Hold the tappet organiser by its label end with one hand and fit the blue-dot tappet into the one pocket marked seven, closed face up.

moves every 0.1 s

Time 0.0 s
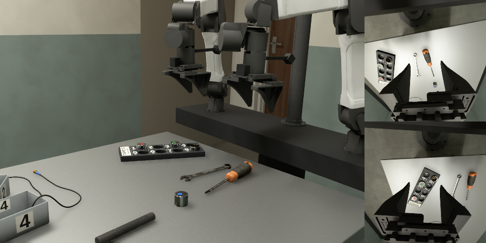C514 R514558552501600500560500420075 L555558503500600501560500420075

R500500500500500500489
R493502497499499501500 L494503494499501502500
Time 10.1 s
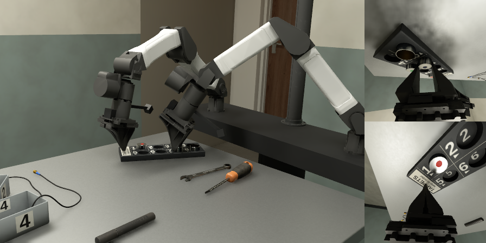C514 R458597527480596482581506442000 L497597532452586517467500406030

L512519497
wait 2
L506511498499500497500
L501503501500500499512
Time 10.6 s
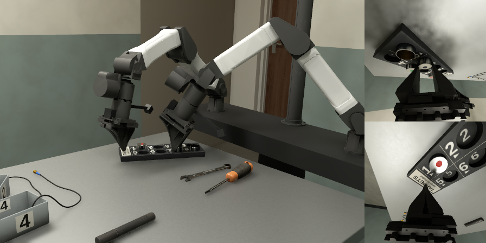C514 R458597527480596482581506442000 L497597532452586517467500406030

L500502500
L501503500499500499500
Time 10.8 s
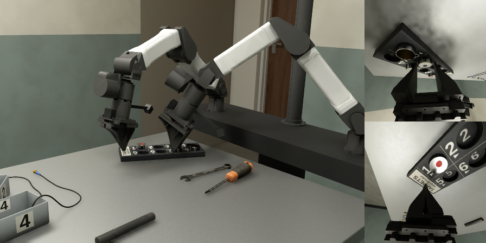C514 R458597527480596482581506442000 L496597533452586517467500406042

hold
R512532514508500494500 L500500500500500500500
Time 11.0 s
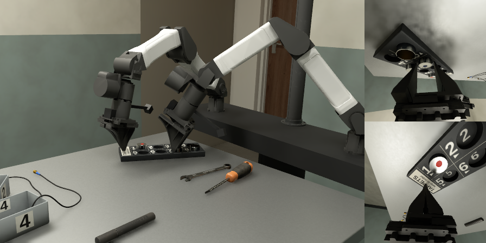C514 R458597527480596482581506442000 L497597533452586516467500405042

R508520508505500496500 L503489499
R503505503502499499500 L508475499500500500533
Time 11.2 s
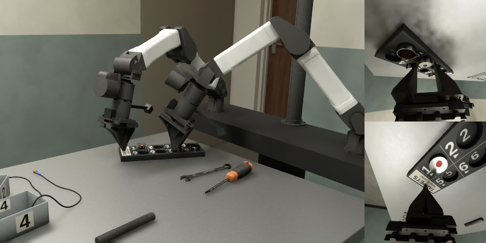C514 R458597527479596482581507442000 L497595532452586516468500405044

R502491501501499500500 L515464498
R502476501500500500540 L521461498
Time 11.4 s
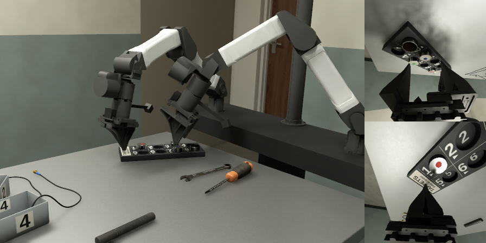C514 R458596527480596483582507442000 L499590531452586516468500405075

R504463504500500500540 L524464498
R505455506499500501540 L524470496
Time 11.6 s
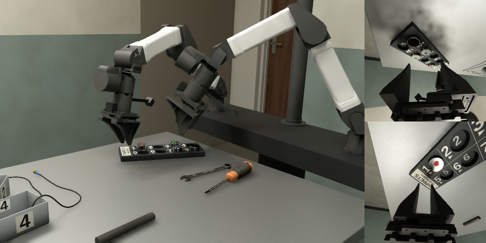C514 R459590529481597485581507442039 L505581531451586517467500405075

R507456509498500501540 L521477497500500500500
R509462509498499501529 L517484499
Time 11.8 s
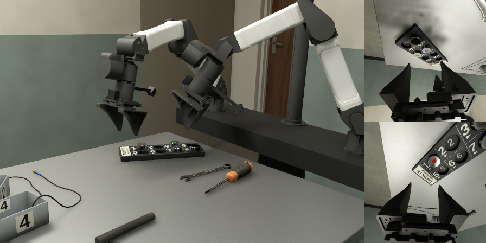C514 R460582531480597483581506442075 L508577530451586517467500406075

R509472509 L510490499
R508481507 L505495500
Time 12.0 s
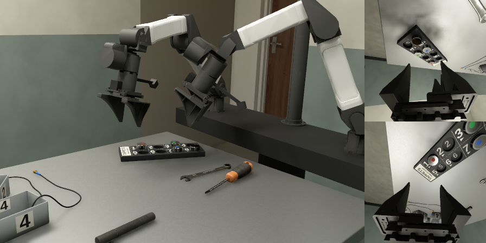C514 R462577532480596482582507443075 L510576530451586517467500405075

R505490506
hold
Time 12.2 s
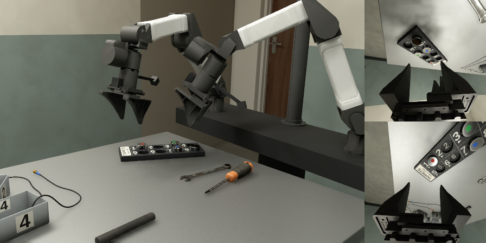C514 R462575533480597483582507442075 L510576530452586517467500405075

hold
hold
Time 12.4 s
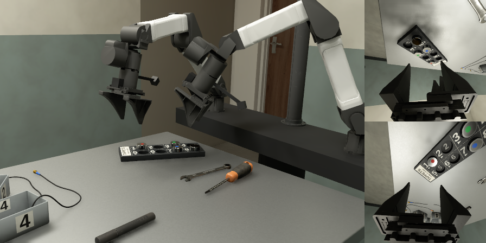C514 R462576533480597483582507442075 L510576530452586517467500405075

hold
hold
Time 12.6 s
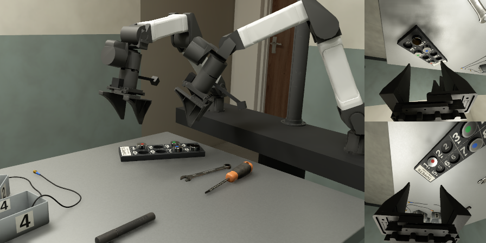C514 R462576533480597483582507442075 L510576530452586517467500405075

hold
hold
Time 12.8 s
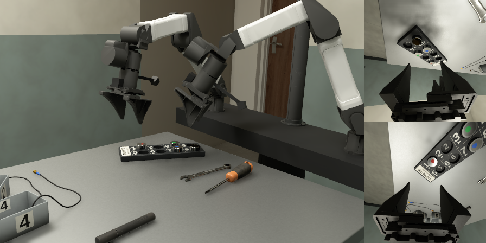C514 R462576533480597483582507442075 L510576530452586517467500405075

hold
hold
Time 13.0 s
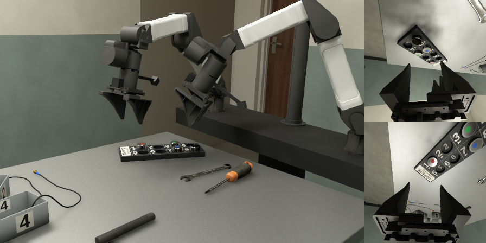C514 R462576533480597483582507442075 L510576530452586517467500405075

done
